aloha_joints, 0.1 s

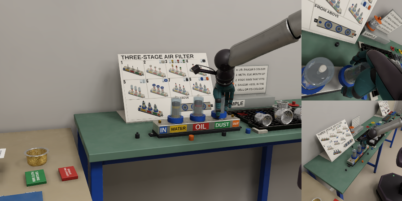R joints -53 22 -24 98 -32 53 86, 516 184 74, -1 0 -100, 80 -60 -1, 64, tips 15 7 124, 21 86 125, 4 87 125, -13 86 121, -28 88 109. Torso joints 585. Base. Camera -502 948 409, 88 -41 -23, -42 -91 2
[-0.921, 0.379, -0.415, 1.709, -0.566, 0.917, 1.508, 0.67, 0.015, 0.007, 0.124, 0.021, 0.086, 0.125, 0.004, 0.087, 0.125, -0.013, 0.086, 0.121, -0.028, 0.088, 0.109, 0.585, 0.000, 0.000, 0.000]

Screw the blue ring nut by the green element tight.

[-0.757, 0.247, -0.302, 1.866, -0.528, 0.552, 0.975, 0.66, 0.015, 0.008, 0.124, 0.021, 0.086, 0.125, 0.004, 0.087, 0.125, -0.013, 0.087, 0.121, -0.028, 0.088, 0.109, 0.585, 0.000, 0.000, 0.000]
